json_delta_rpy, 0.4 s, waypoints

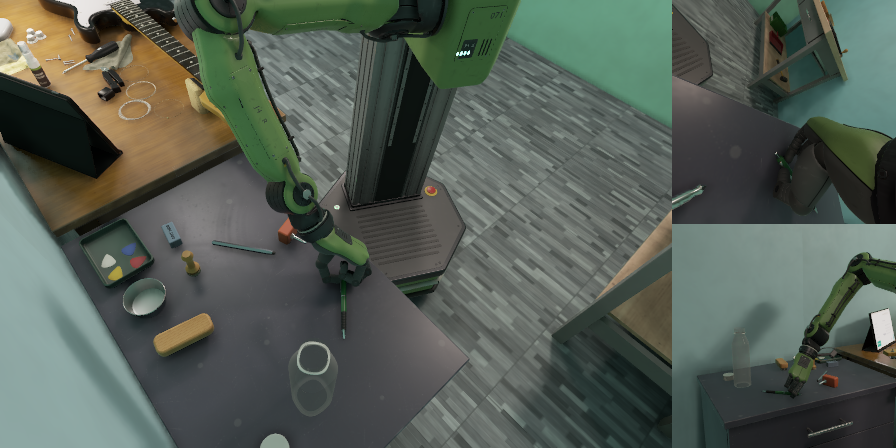R 448 -339 -1, 42 -15 -90, 21 98 -7, 1, tips 18 36 105, 18 60 106, 6 45 64, -10 42 57. Camera 782 -480 710, -55 19 -82, 25 97 6

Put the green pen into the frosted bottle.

{"arm": {"position": {"x": -0.4, "y": -2.0, "z": 27.7}, "rotation": {"roll": -0.1, "pitch": 0.0, "yaw": 0.0}, "grip": 0.00, "thumb": {"thumb_x": 0.3, "thumb_y": 0.8, "thumb_z": -0.6}, "index": {"index_x": 0.6, "index_y": -2.1, "index_z": -0.3}, "middle": {"middle_x": 0.0, "middle_y": 0.0, "middle_z": 0.9}, "ring": {"ring_x": 0.0, "ring_y": -0.1, "ring_z": 0.1}}}
